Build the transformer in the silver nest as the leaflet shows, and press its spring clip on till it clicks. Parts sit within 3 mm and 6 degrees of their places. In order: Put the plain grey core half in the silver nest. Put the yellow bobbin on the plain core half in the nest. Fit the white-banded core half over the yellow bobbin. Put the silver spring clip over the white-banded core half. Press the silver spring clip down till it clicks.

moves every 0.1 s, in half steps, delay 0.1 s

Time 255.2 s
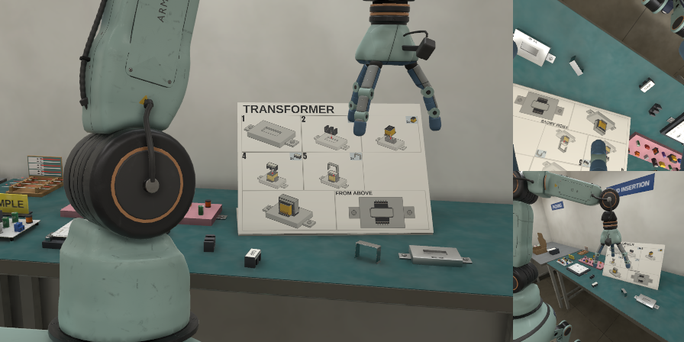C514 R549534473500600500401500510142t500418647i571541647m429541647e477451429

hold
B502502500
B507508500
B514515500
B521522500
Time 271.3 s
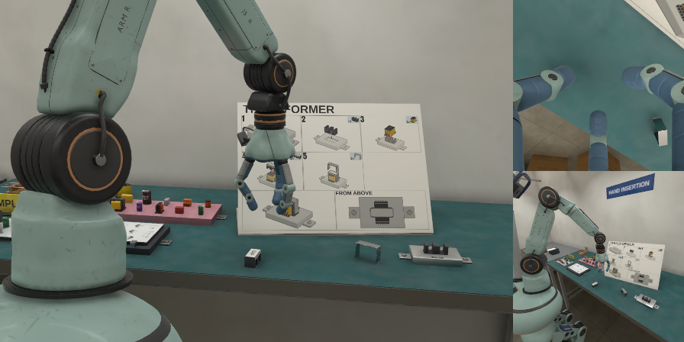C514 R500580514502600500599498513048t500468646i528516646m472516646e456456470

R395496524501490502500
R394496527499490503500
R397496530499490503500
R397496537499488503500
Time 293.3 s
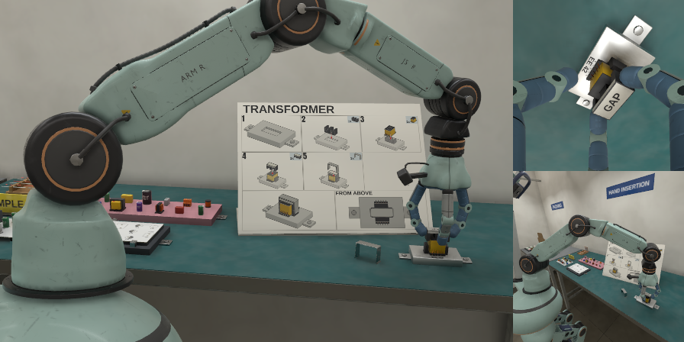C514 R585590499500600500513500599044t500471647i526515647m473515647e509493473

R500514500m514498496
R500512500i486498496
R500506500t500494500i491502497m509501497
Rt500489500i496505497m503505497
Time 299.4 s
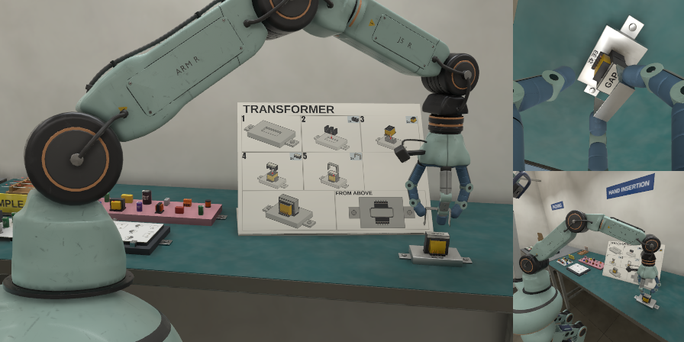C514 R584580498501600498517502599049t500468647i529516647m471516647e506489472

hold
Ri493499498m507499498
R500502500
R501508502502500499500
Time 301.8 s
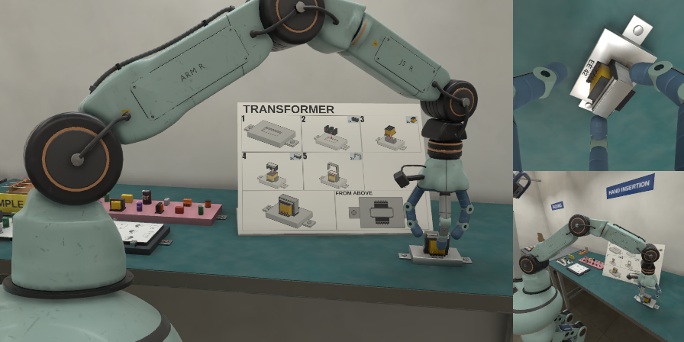C514 R585589499502600500518500598060t500461647i532519646m468519646e508492473

R501480502t500512500i490494500m510494500
R501488502t500512500i490494500m510494500
R501494502501498502500t500502499i498499499m502499499
R502498503t500506498i494496498m506496498
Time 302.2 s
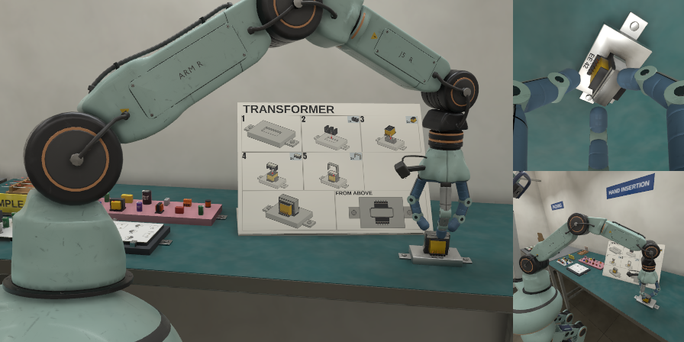C514 R585586499502600500518500598036t500474647i523513647m477513647e507491473

Rt500501500i499499500m501499500
R499502503t500505499i495497499m505497499
R499502503499498503500t500506498i493496497m507496497
R501500502t500499500i500500501m500500501
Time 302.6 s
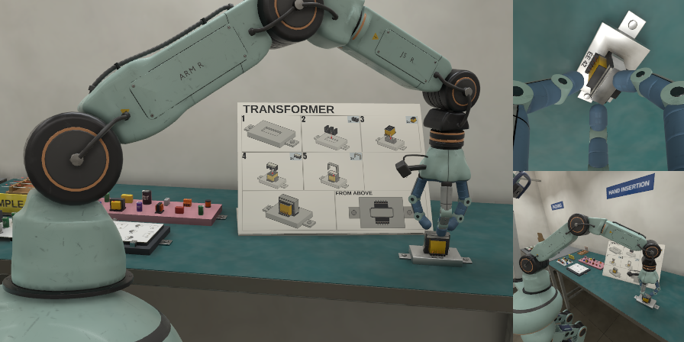C514 R585586500500600500516500599026t500479645i518510645m482510645e508492473

R501500502t500501500i498499500m502499500
R501500502t500497502i502502502m498502502
Rt500503500i497498499m503498499
Rt500499500i500500501m500500501
Rt500503499i495497498m505497498
Rt500499501i502501501m498501501
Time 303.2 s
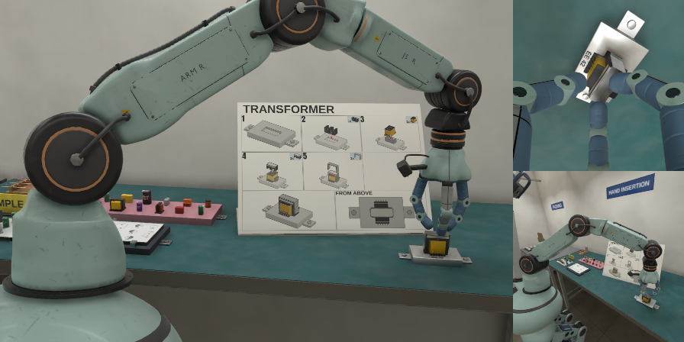C514 R585586500500600500516500599023t500479645i516509646m484509646e508493473

hold
hold
R500504500i502501501m498501501
R497510499500502500500
R497514499
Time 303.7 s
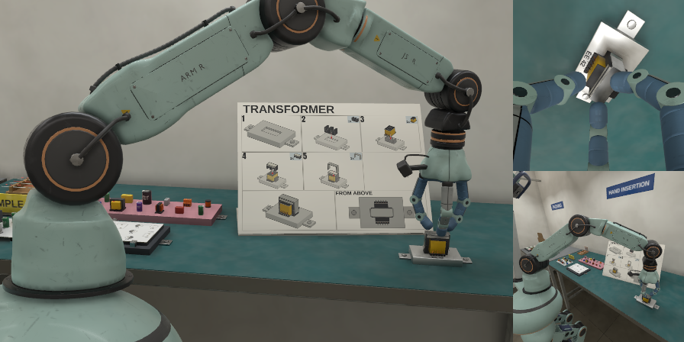C514 R585587500500600500516500599027t500478647i518511646m482511646e509493473

R500516500
R500522500
R500526500i501501501
R499530498i501502501m499501501
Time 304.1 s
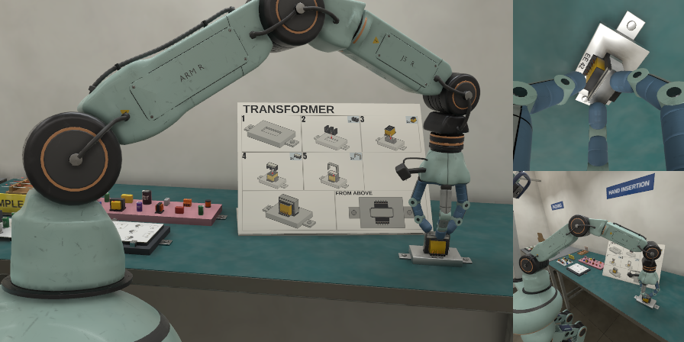C514 R585588501500600500517499599027t500478647i519510646m481510646e509493473

R501532497m499502502
Ri501503502
Ri500503503m499503503
hold
Ri500504504m499504503
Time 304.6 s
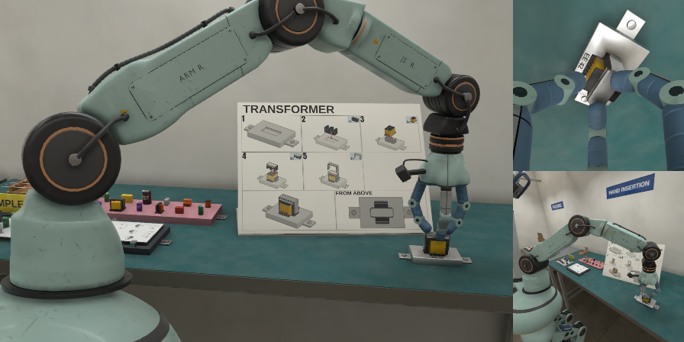C514 R585588501501600501517499599026t500478647i519510645m481510645e509493473

R499532498m498504503
R499538498i500505504
R499542498m498504503
R501544497m498505503
Ri501506504
Rm499505504
Ri502507505m499506504
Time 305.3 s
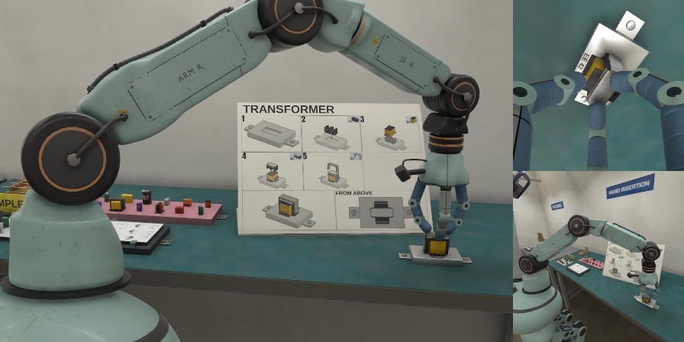C514 R585588501501600502517498599026t500478647i519509645m481510646e509493473

R501540497
R499524498m498506504
R500504500t500494500i507510504m492510503
R500488500t500482500i521517503m479516502
R501470502t500480500i528520500m473518500
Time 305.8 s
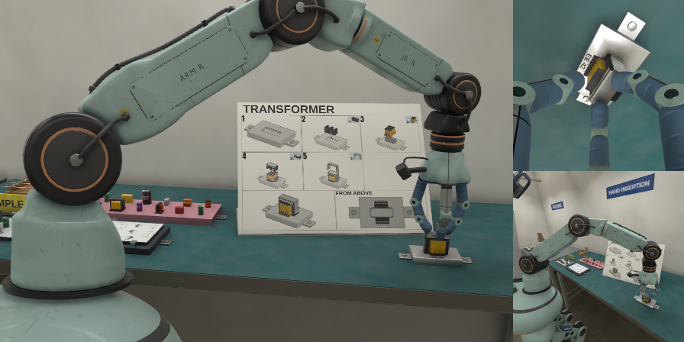C514 R585587500500600501517499599034t500475647i520514649m479515648e508493473

R500450500i517508498m484507498
R496440498i504498497m496499498
R491434494i497494498m503495498
R484434491
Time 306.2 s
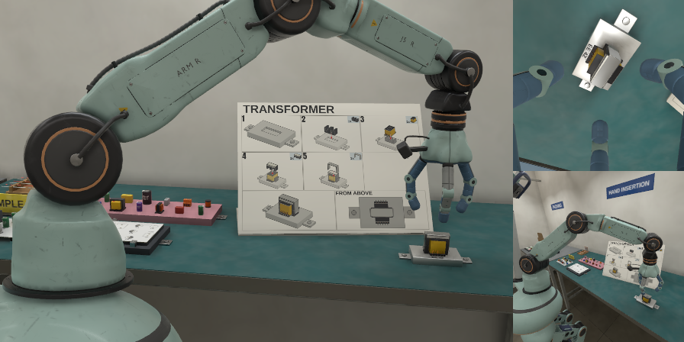C514 R584574500500600500517500599073t500457647i539524647m461524647e505487471

R484444491
R488458494m501499500
R495478496
hold
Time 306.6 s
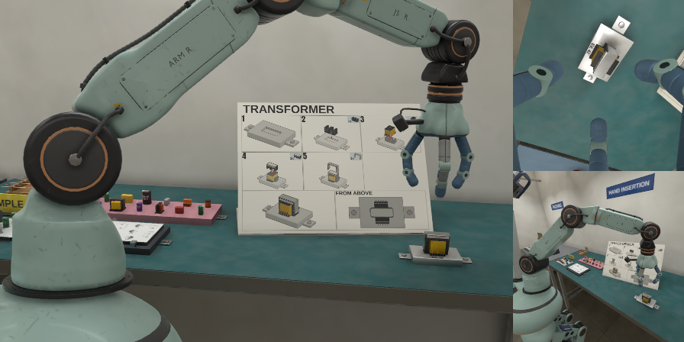C514 R582565499500600500517500599071t500457647i538522647m462522646e502482470

hold
hold
R503530501t500503500i496498500m503498500
R506558501t500504499i495497499m504497499
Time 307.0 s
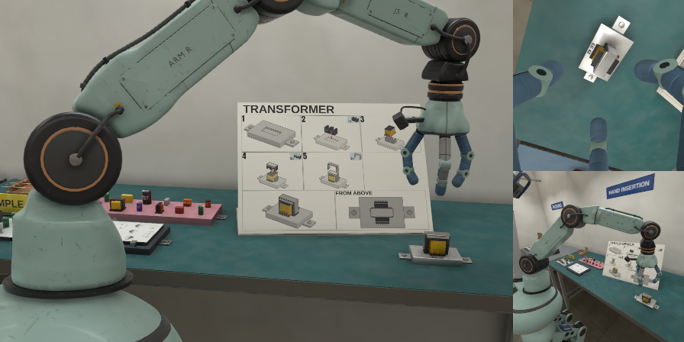C514 R582567498500600500517500599069t500458647i537522647m463521647e502483470

R508566502t500503500i497498500m503498500
R507562500t500503500i496498500m504498500
R506558498t500500501i500500501m500500501
R507552500i501500500
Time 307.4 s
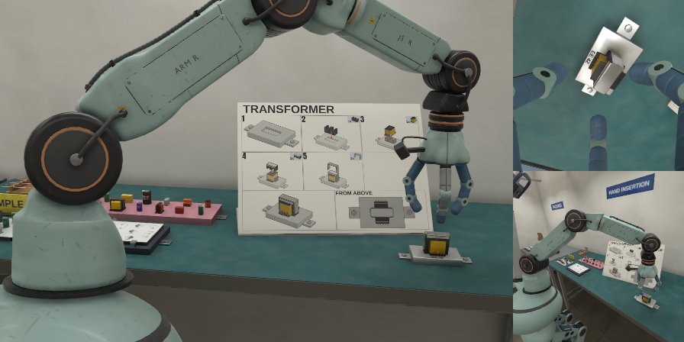C514 R583581498500600500517500599060t500461647i533519647m467519646e506489472

R507544500t500499500m499501500
R507540500
R504530499
R503524501
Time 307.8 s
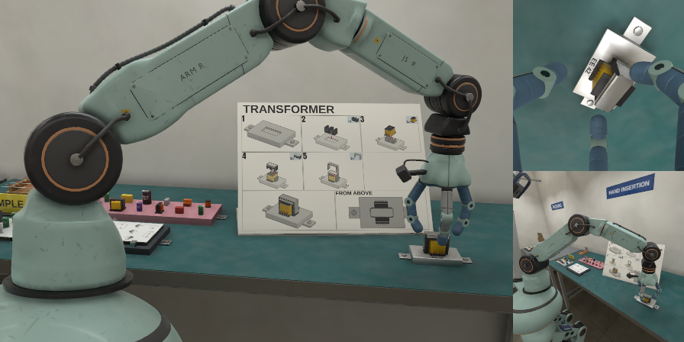C514 R585590498500600500517500599063t500461647i534520647m466520647e509493472

R500514500
hold
hold
hold
Rt500505500i496498500m504497500
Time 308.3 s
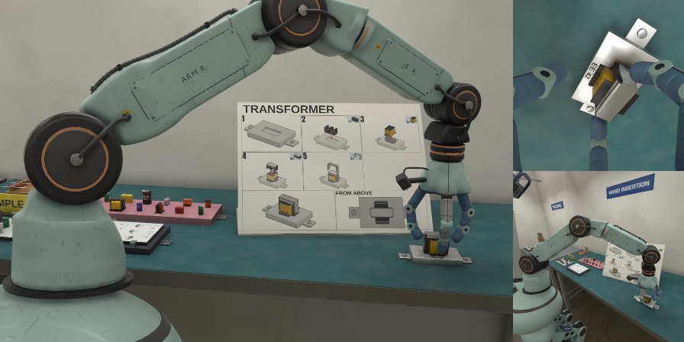C514 R585592498500600500517500599063t500460647i534520647m466520647e509494473

hold
Rt500505500i496498500m504497500
Rt500504500i496498500m504498500
Rt500503499i496498499m503498499
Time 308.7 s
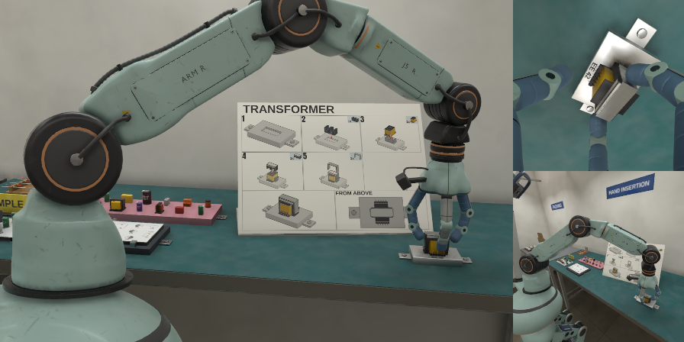C514 R585592498500600500517500599052t500466647i531518647m471517646e509494473

Rt500506498i492496498m507496498
Rt500508497i489494496m511494496
hold
R500498500t500503499
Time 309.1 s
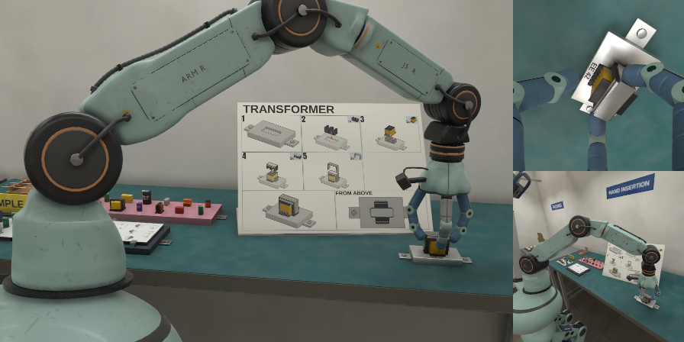C514 R585592498500600500517500599043t500474644i529514646m472513645e509494473

R500492500t500494503i498502501m500503501
R500490500
Rm500504501
Ri497501500
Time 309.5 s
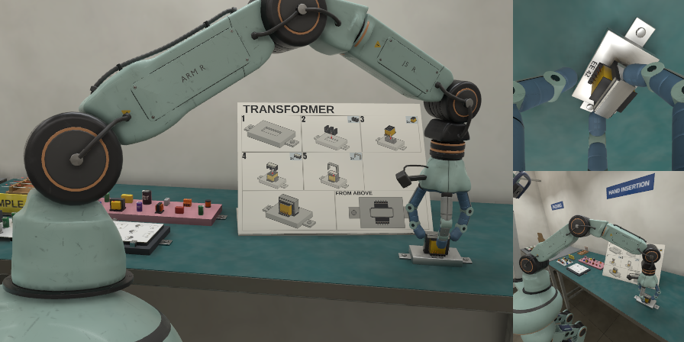C514 R585591498500600500517500599050t500469647i530517647m471516647e509493472

Ri496500500m502502500
hold
Rt500489500i506505500m492507500
Ri507506499m491507500
Ri508506499m491505500
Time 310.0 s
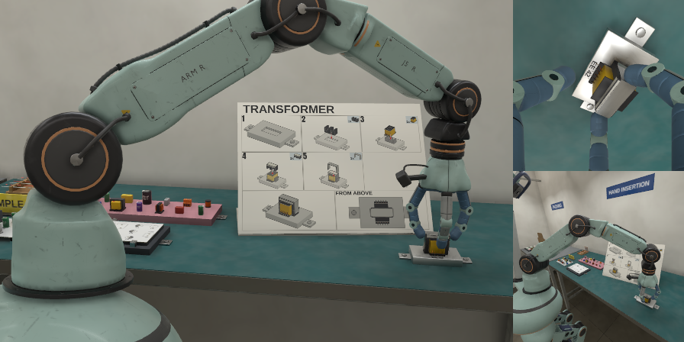C514 R585591498500600500517500599058t500463647i532519648m468520647e509493472

Ri504502499m497500499
Ri501499500
Rm501498500
R500492500i500499500m500499500
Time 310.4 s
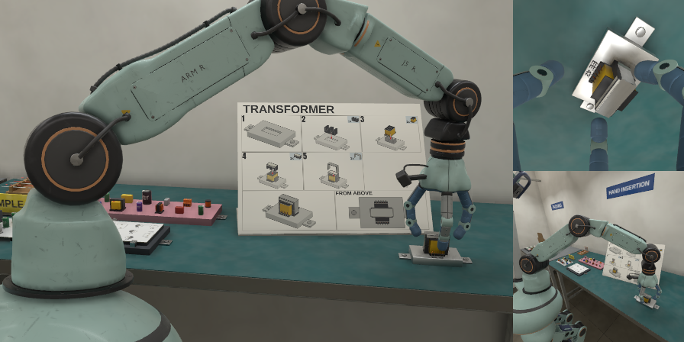C514 R585591498500600500517500599069t500458647i537522647m463522646e509493472

R500476500
R500456500
R500438500
R499428498
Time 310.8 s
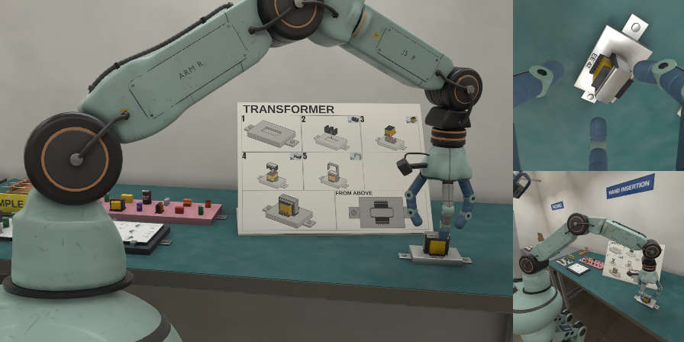C514 R585584498500600500517500599069t500458647i537522647m463521646e508491472

R499420498
R499430498
R500442500
R500462500
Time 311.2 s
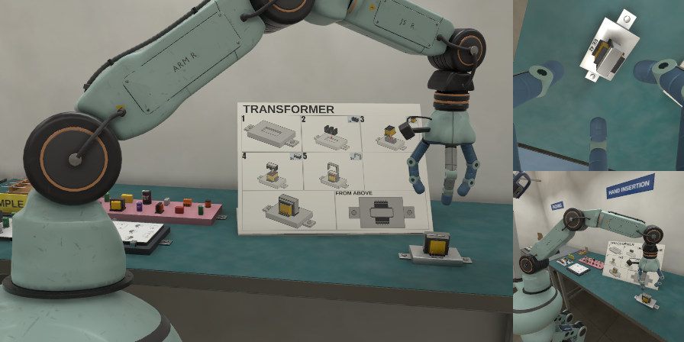C514 R585568498500600500517500599069t500458647i537522647m463521646e505486470

hold
hold
hold
hold
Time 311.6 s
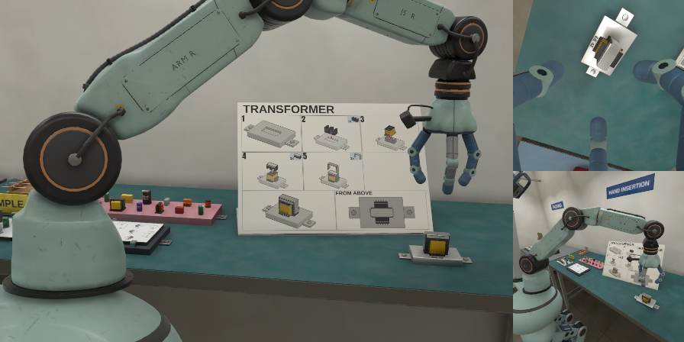C514 R585564498500600500517500599069t500458647i537522647m463521646e504485470

hold
hold
hold
hold
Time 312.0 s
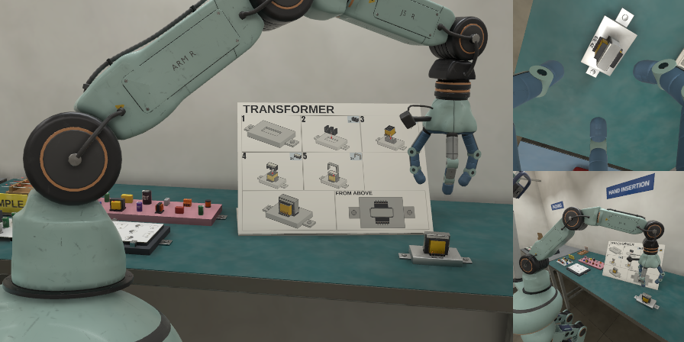C514 R585564498500600500517500599069t500458647i537522647m463521646e504485470

hold
hold
hold
hold
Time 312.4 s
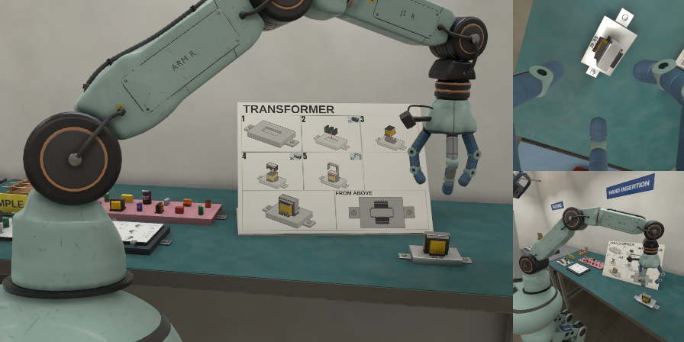C514 R585564498500600500517500599069t500458647i537522647m463521646e504485470

done
